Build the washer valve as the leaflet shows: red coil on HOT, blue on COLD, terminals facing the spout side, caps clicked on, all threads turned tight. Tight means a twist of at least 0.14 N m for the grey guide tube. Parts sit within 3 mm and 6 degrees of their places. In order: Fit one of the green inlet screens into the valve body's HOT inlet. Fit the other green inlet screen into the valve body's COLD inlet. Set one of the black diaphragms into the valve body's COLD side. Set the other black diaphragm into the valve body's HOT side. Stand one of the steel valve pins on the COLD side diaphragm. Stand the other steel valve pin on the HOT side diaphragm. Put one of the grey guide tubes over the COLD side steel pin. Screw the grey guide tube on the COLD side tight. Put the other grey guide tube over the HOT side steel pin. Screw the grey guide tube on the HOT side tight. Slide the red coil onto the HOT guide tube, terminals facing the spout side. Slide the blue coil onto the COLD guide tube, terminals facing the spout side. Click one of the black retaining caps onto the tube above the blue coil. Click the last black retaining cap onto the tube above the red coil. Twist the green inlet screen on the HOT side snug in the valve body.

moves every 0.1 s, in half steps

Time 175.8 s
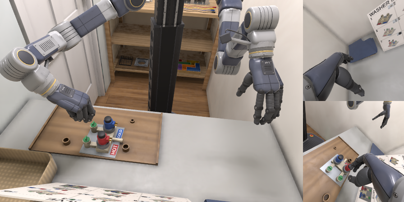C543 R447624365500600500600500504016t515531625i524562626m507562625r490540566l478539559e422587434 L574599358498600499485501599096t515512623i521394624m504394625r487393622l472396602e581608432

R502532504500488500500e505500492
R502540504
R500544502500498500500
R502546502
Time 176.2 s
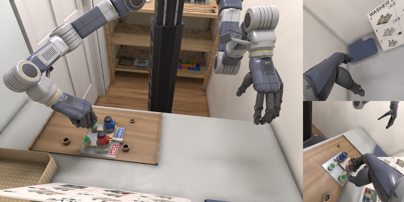C543 R447632365500600500599500510016t515531625i524562626m507562625r490540566l478539559e423588434 L574599358498600499485501599096t515512623i521394624m504394625r487393622l472396602e581608432

R502540502
R502532502
R500522502
R502514504
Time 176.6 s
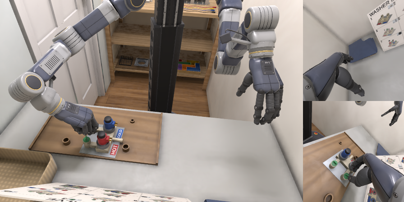C543 R447640365501600500599499510016t515531625i524562626m507562625r490540566l478539559e425592434 L574599358498600499485501599096t515512623i521394624m504394625r487393622l472396602e581608432

R502506504
hold
hold
R500508502t500506500i500495500m500496500
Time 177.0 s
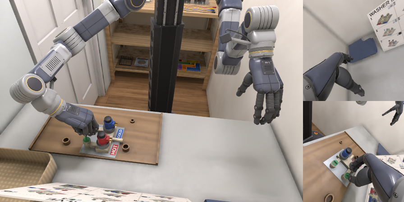C543 R447641365500600500599500510016t515531625i524562626m507562625r490540566l478539559e425592434 L574599358498600499485501599096t515512623i521394624m504394625r487393622l472396602e581608432

R500518502500498502500t500507500m500495500
R500522502t500507500i500494500m500495500
R502522502t500506500i500494500m500495500
R500516502t500506499i500494500m500495500
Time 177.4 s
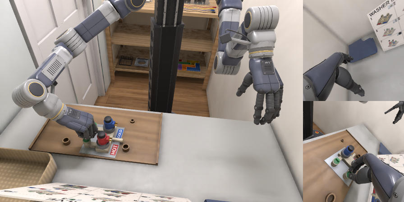C543 R447646365500600500599500511002t515538625i524556626m507556625r490540566l478539559e426593434 L574599358498600499485501599096t515512623i521394624m504394625r487393622l472396602e581608432

R500508502t500502499i500495499m500495500
R502502502t500505498i499498499m500499499
R502502502t501509497i499497498m499498498r500501498l501501499
Rt501510497r500500497l501501497
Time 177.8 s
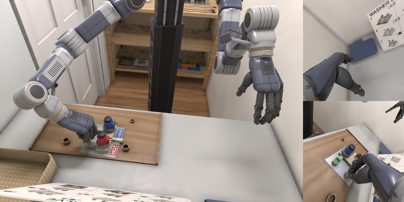C543 R447647365500600500599500511000t515539625i524553626m507554625r490540566l478539559e427594433 L574598358498600498485501599096t515512623i521394624m504394625r487393622l472396602e581608432

Ri499497499r500500497
Rr500500497l500500498
Rr500500497l500500498
hold
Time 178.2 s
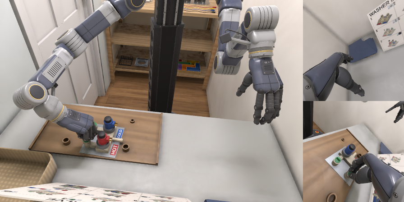C543 R447647365499600500599500511000t515540625i524554626m506555625r490540561l479540555e427594433 L574599358498600499485501599096t515512623i521394624m504394625r487393622l472396602e581608432

Ri499496499r500500497l500501498
hold
hold
R502498502500510500500r500501499l500501499
R502496502500518500500e491504517
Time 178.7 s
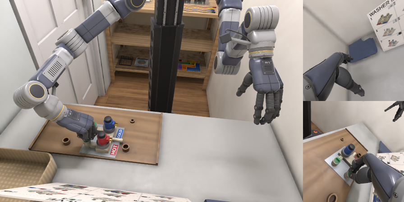C543 R447647365499600500600501506000t515540625i524553626m506555625r490541559l478541553e427594434 L574599358498600499485501599096t515512623i521394624m504394625r487393622l472396602e581608432

R504496502498522500500
R502496502498522500500t501506498i499497498r500501500
R502498502500522500500i499497499l501499501
R502498502500520500500r500500501
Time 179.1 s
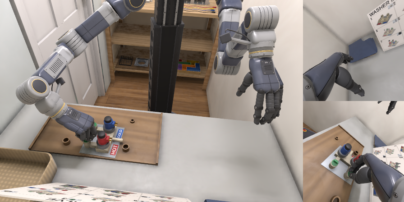C543 R447647365499600500600501490000t515540624i524554626m506555625r490542559l478541553e425596439 L574598358498600499485501599096t515512623i521394624m504394625r487393622l472396602e581608432

R502500502500512500500i499496499
hold
hold
R502500502500494500500
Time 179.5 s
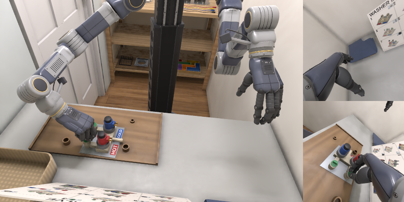C543 R447647365499600500599501487000t515540624i524554626m506555625r490541560l479540554e425597440 L574598358498600498485501599096t515512623i521394624m504394625r487393622l472396602e581608432

R502500502500490500500
R502498502500488500500
R502498502498490500500t500507498
R502500502498494500500i499495498r500501499
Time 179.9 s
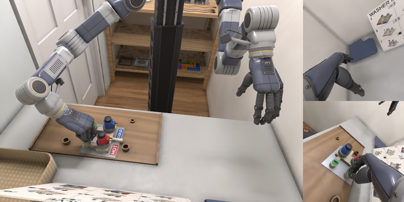C543 R447647365499600500600501494000t515540624i524554626m506554625r490541560l479540554e425596438 L574599358498600499485501599096t515512623i521394624m504394625r487393622l472396602e581608432

R502500502500498500500
R502500502l500500499
Rt501507498
Ri499497499
hold
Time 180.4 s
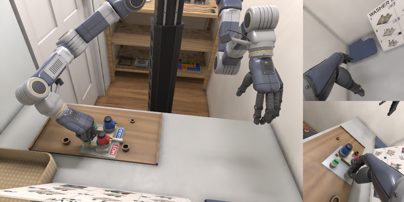C543 R447647365500600500600500495000t515541624i524553625m506554625r490542559l479540553e425596438 L574599358498600498485501599096t515512623i521394624m504394625r487393622l472396602e581608432

Rt501505498i499498499
Rt500502500i500499500m500499500
R502500502500498500500t500499500i500501500m500501500
Rt500498500i500502500m500502500
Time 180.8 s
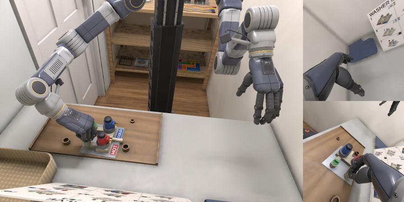C543 R447647365500600500600500496000t515539625i524553626m506554625r490542559l479540553e425596438 L574599358498600499485501599096t515512623i521394624m504394625r487393622l472396602e581608432

R502498502t500497500i500503500m500504500
R502496502500502500500t500496500i500504500m500505500
R500494502t500492500i500507500m500506501r500500502l500499502
R502494502500502500500t500494500m500507501r500500503l501498503
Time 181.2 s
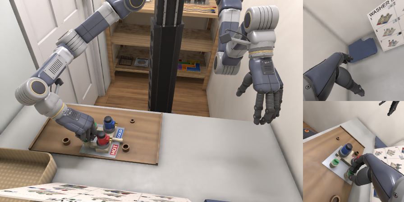C543 R447647365500600500600500495008t515534625i524558625m506558625r490542559l478540553e425596438 L574599358498600499485501599096t515512623i521394624m504394625r487393622l472396602e581608432

Rt500497500m500507501r499501504l501498503
Rm501507501r500500502l501499503
Rm501507501r500500502l500500502
hold
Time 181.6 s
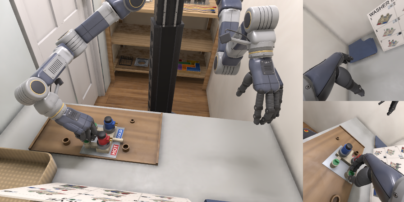C543 R446647365500600500600500494016t515531625i524562626m506563625r490542563l479538557e425596438 L574599358498600499485501599096t515512623i521394624m504394625r487393622l472396602e581608432

Rr500500502l500500501
Rr500499501l500500501
Rt500502500i500499500r500498502l500501502
R506496501498504500500t500506500i500494500m500496500
R510496499498510500500t500506500m500495500
